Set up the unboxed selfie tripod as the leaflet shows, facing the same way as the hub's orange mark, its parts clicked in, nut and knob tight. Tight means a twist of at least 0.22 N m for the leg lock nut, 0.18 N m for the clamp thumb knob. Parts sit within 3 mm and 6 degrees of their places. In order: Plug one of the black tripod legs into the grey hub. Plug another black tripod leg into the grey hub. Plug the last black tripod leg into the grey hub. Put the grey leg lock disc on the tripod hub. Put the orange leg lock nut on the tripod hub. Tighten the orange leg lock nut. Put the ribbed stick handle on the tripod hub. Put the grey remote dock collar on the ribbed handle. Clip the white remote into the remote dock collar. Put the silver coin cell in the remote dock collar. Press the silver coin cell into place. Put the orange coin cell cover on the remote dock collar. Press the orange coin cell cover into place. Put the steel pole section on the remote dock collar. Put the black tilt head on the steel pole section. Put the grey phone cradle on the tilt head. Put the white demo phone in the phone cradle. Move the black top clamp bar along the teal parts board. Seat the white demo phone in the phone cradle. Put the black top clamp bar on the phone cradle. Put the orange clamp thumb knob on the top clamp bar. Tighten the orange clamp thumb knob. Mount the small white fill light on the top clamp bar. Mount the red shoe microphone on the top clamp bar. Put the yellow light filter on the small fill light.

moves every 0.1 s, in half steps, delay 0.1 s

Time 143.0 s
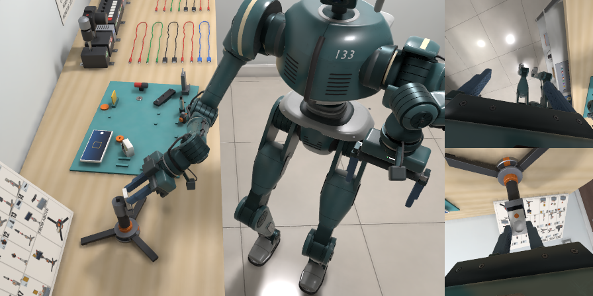C545 R436719415420553474531500405031e482720498 L576668379500600499415500553110e650626389

R502506500
R500506502
R500508502
R500510500
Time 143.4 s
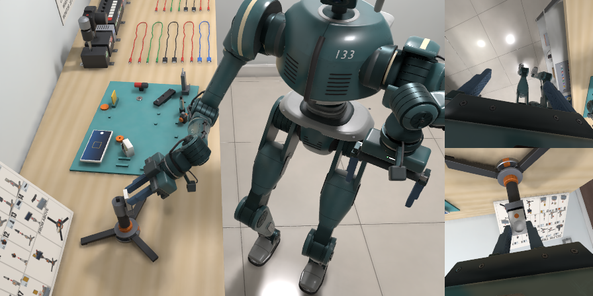C545 R436720415419552474530500405031e483721498 L576668379500600499415500553110e650626389

R500510500
R500510500
R500510500
R502508500
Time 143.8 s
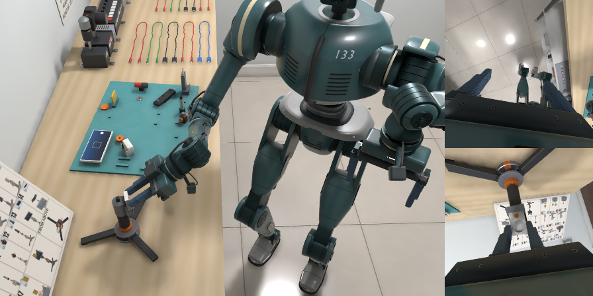C545 R436722415419552474530500405031e484721499 L576668379500600499415500553110e650626389

R502508500
R500510500
R500510500
R500512500
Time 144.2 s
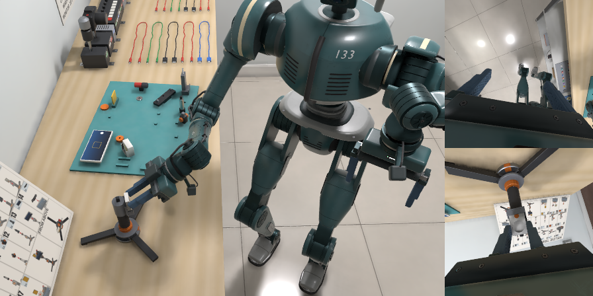C545 R436723415418551474530500405031e484722500 L576668379500600499415500553110e650626389

R500502500500500500500
R500502500500500498500
hold
hold
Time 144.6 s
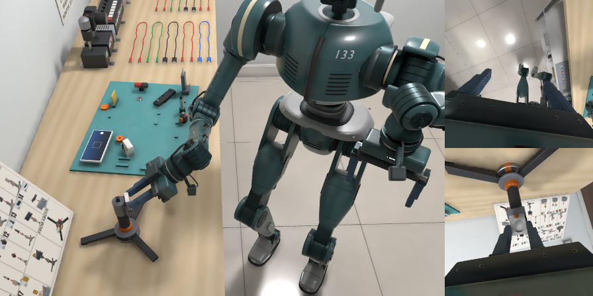C545 R436723415418551474530499405031e484722500 L576668379500600499415500553110e650626389

hold
hold
R500502500500500498513
hold
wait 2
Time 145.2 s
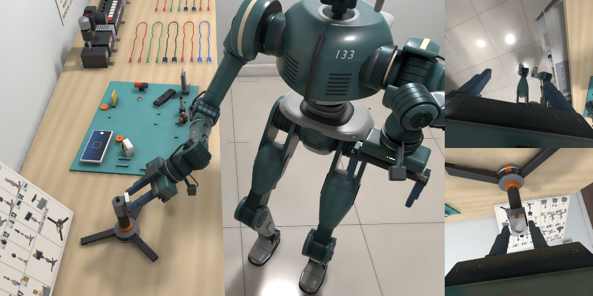C545 R436724415418551474530499405044e484722500 L576668379500600499415500553110e650626389

hold
hold
R500498498e488494499
Re458478506
Re436462509
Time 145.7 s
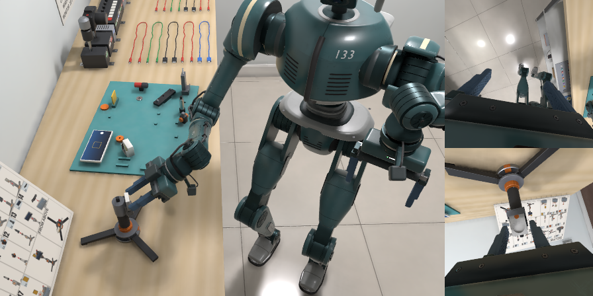C545 R437724415418552474530499405044e483721500 L576668379500600499415500553110e650626389

Re430452509
R500500500e434450505
Re438446501
Re444446497
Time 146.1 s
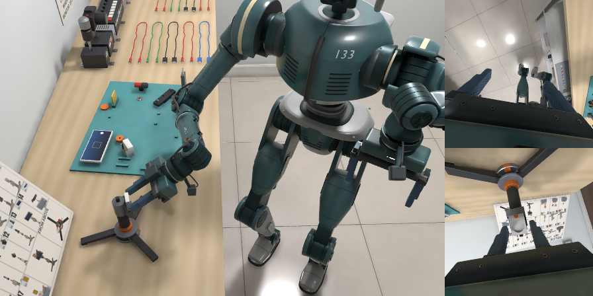C545 R437724415418551474530499405044e469712501 L576668379500600499415501553110e650626389

Re448444496
Re454442492
R500498498500498500500e458442490
Re462442488
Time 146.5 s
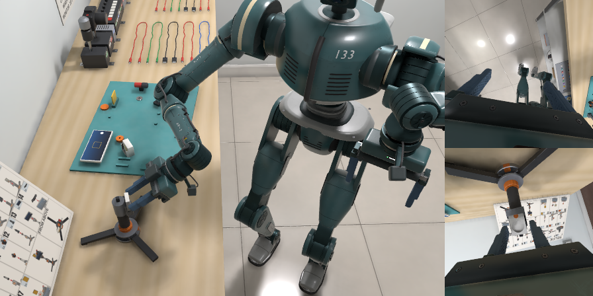C545 R437724415418552474530499405044e458700500 L576668379500600499415501553110e650626389

Re467440484
Re473440483
Re477442481
Re479440479
